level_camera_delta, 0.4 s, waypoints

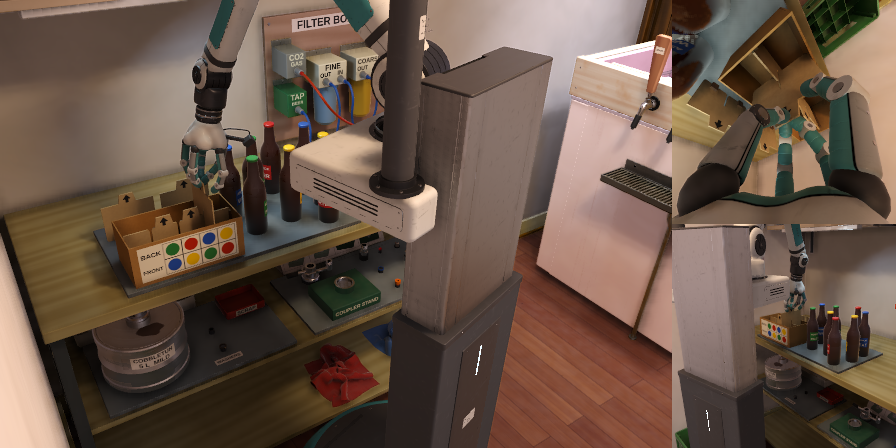R -312 683 1303, -17 98 -13, -83 -21 -52, 2, tips 0 -1 143, 41 -13 147, 6 12 146, -6 12 146, -41 -13 147. Base. Camera 888, 0 52 85, 100 -1 0

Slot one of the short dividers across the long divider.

R501556500500500500498t500516488i500500500m492486490r508487491l500500500 B500500500
